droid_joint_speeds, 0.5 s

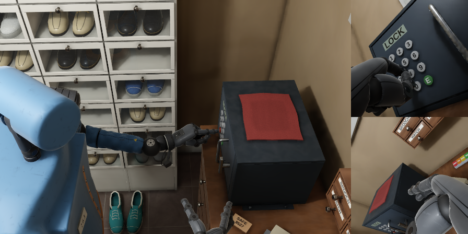R joints 28 26 -21 130 -126 57 -86, 470 -38 1102, -1 100 -7, 96 -1 -27, 96, tips 17 -13 122, 29 106 124, 6 107 125, -18 107 121. L joints -10 28 -5 106 -74 -29 108, 520 398 852, 81 16 -56, -51 -28 -82, 0, tips 35 -77 95, 29 -107 123, 6 -40 65, -13 -38 60. Torso joints 354. Camera 379 -542 1963, 1 69 -72, 100 -3 0

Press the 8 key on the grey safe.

[0.00, 0.00, 0.00, 0.00, 0.00, 0.00, 0.00, 0.00, 0.000, 0.000, 0.000, 0.000, 0.000, 0.000, 0.000, 0.000, 0.000, 0.000, 0.000, 0.000, 0.08, -0.01, -0.02, -0.06, 0.03, 0.02, -0.03, 1.00, 0.000, 0.000, 0.000, -0.001, 0.002, 0.001, 0.000, 0.000, 0.000, 0.000, 0.000, 0.000, 0.000]
